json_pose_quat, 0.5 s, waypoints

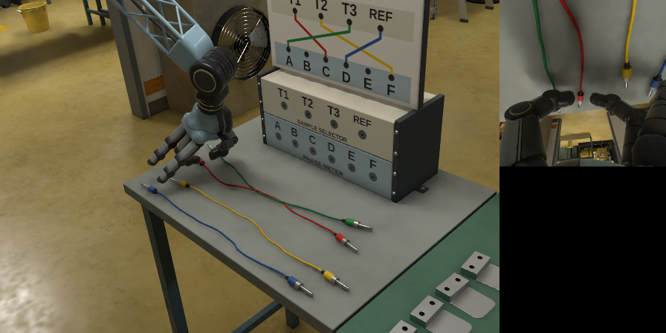R 700 127 32, -4 35 -94, -100 7 7, 24, tips 0 -25 158, 30 125 157, 0 22 160, -30 125 157. Camera 190 -979 735, 43 74 -52, 83 -55 -10
{"arm": {"position": [0.700, 0.127, 0.032], "rotation": [0.104, -0.668, 0.722, 0.146], "gripper": 0.024, "thumb": [0.000, -0.025, 0.158], "index": [0.030, 0.125, 0.157], "middle": [0.000, 0.022, 0.160], "ring": [-0.030, 0.125, 0.157]}}

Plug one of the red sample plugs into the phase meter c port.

{"arm": {"position": [0.702, 0.135, 0.027], "index": [0.030, 0.125, 0.156]}}
